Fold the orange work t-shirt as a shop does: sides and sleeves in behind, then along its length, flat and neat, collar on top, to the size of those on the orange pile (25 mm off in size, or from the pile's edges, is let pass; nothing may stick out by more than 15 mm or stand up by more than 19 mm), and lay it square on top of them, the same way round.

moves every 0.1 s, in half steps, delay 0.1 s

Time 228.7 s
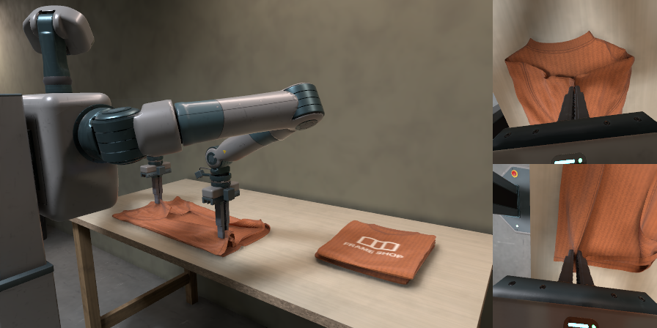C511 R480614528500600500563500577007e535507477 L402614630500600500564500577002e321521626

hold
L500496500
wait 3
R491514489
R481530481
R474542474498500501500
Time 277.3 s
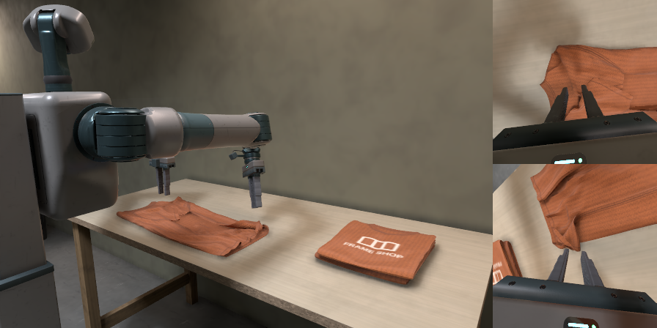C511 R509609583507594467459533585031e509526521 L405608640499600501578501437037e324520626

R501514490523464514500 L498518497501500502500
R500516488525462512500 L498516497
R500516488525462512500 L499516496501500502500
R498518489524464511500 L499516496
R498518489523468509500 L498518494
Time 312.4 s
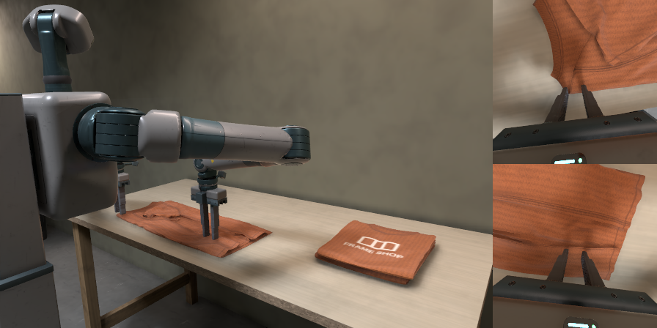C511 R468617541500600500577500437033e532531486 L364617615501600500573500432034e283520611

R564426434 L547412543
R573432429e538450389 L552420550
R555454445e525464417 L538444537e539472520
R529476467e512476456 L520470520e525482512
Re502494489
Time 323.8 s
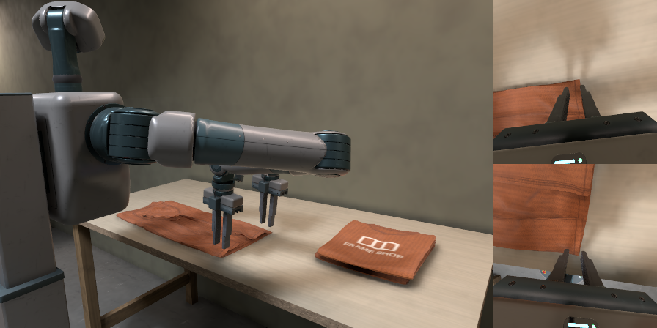C511 R479617514492599507574511434030e548535456 L517617558491599507575511434028e441530568

R498534501 L498534501
R497532499 L497530499
R498526501 L497524499
R497518499 L498518497
R497510499 L497510499
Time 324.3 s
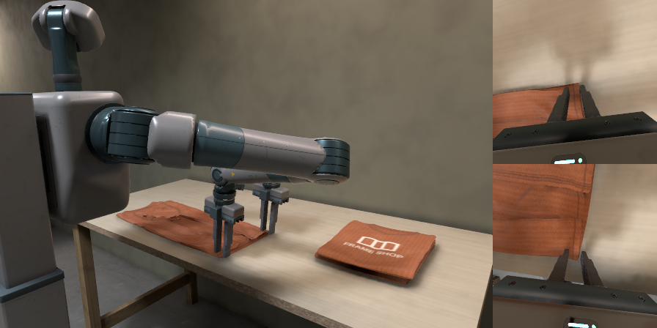C511 R479624515491599507575511434030e547539456 L517624558491599507575511434028e442534566

R497504499 L497504499
hold
hold
R496500501500500500495 L497500502500500500497
R494500502500500500491 L495500503500500500493
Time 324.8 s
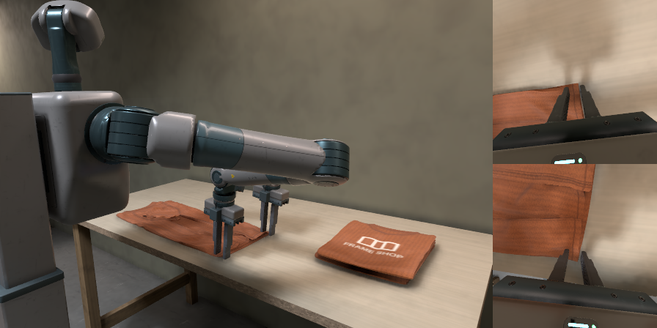C511 R479624515492599508575511434029e547539456 L518624558491599507575511434024e442534565

R492500503 L493500504
R492500503498500501496 L492500505500500500497
R493500504 L490500507
R493500504500500500496 L491500504500500500495
R493500504 L491500504
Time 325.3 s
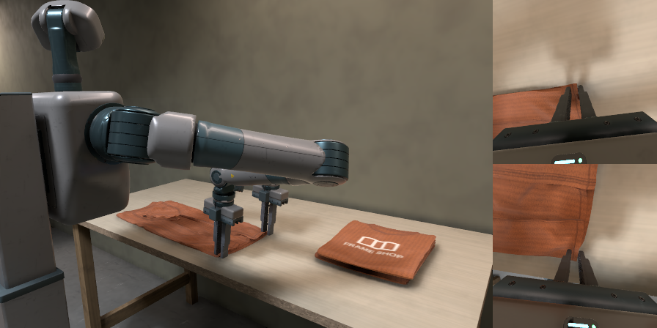C511 R478624515491599507574512434014e547540457 L517624559491599507574511434014e441534567

R492500503500500500493 L491500504500500500493
R491500504500500500493 L489500505500500500493
R492502505 L489500505
hold
hold
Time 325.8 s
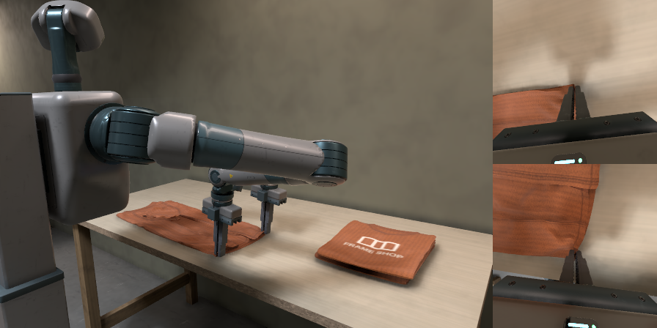C511 R477624516491599508574512434005e546540458 L516624560492599507574511434005e440534569

hold
hold
R494488502 L495490503
R493476504497498499500 L493476504
R490458507498498497500 L490458507499500498500
R488446508498500497495e501464531 L487446506498500497495e488464522
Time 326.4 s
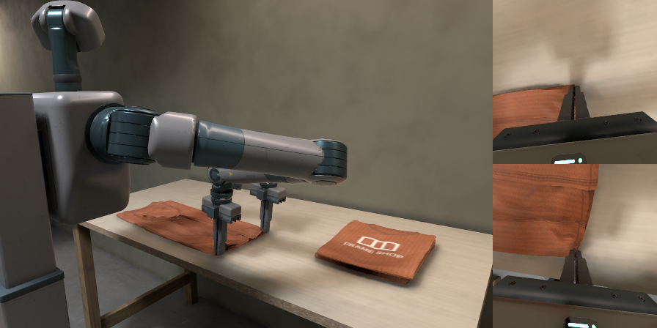C511 R476621517491599507575511435004e546538460 L515621561491599507574511434004e439532571

R484438508497500495500e500456536 L486436507
R483434511 L483432511498500497500
R480432513496500498500 L482430512495500496500
R479432516496500498500 L479432516
R478436517 L478436517496500498500
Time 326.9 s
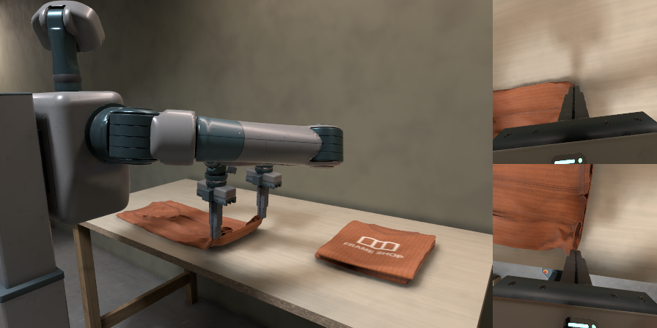C511 R474609519494600506575508434003e546531466 L512609563494600505575508434002e435524577

R478442517498500497500 L477440515
R478450514498500497500 L479448516499500498500
R483458514 L483458511499500498500
R487474509 L487474509
Re498486511 Le497492507
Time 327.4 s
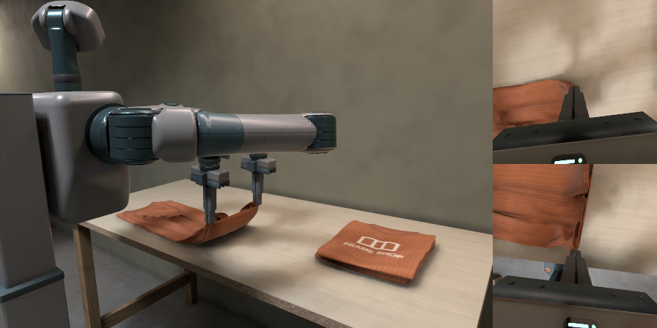C511 R469598522496600504575506434003e543523475 L508598566496600504575506434002e430517584

hold
hold
hold
hold
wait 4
R490484507499500498500 L492482505499500498500
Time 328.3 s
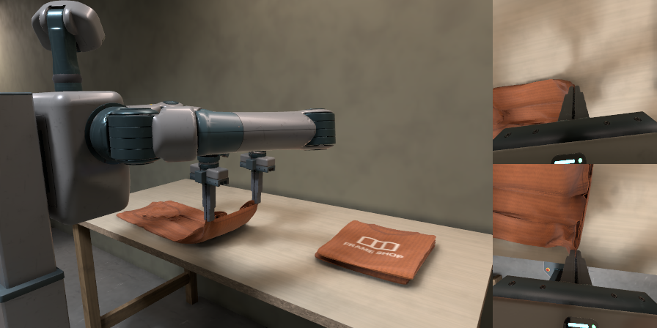C511 R469597523496600504575506434003e543522476 L508597566496600504575506434002e429516585

R482468512498500497500 L483468511498500497500
R471452521 L475452521
R465444527498500497500 L467446526496500498500
R460442533496500498500 L461440532496500498500e461468535
R457440537496500498500 L456440536496500498500e451464539
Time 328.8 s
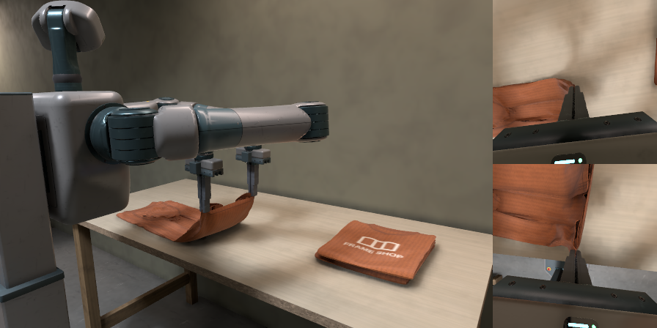C511 R464589527497600503575504434003e539515485 L504589571498600502575503434002e423511591

R452444541496500498500 L452442541498500497500
R449446543498500497500 L451446542
R446454542 L449452543499500498500
R449460543499502498500 L451458542497500499500
R452468541499502498500e458472553 L453466538
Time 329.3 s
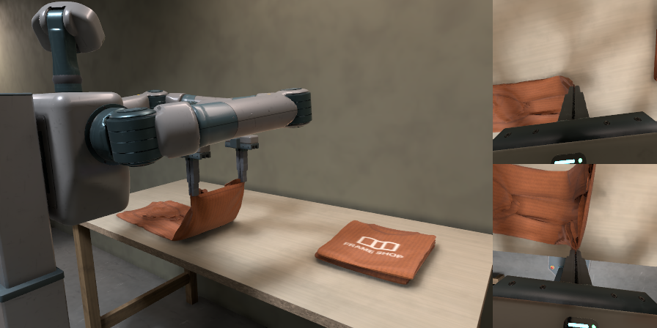C511 R454578536499600500575501434003e530507499 L494578580500600500575501434002e411504599

R460474533 L460474533
R471482521 L474484522500502500500
L485492510
L496496501
hold
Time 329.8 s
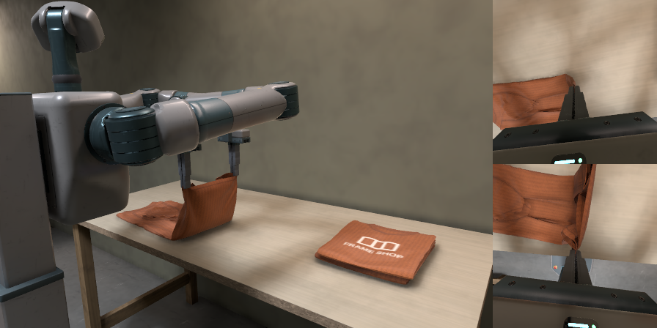C511 R449575541500600500575500434003e525504505 L488575584500600500574500433002e406503603

hold
hold
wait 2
R501500497
hold
hold
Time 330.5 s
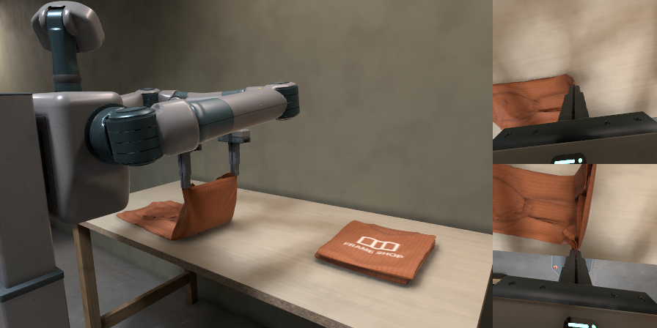C511 R449575541500600500575500434003e525504505 L489575584500600500574500433002e406503603

hold
hold
B500501500
B500507500
B500517500
B500529500
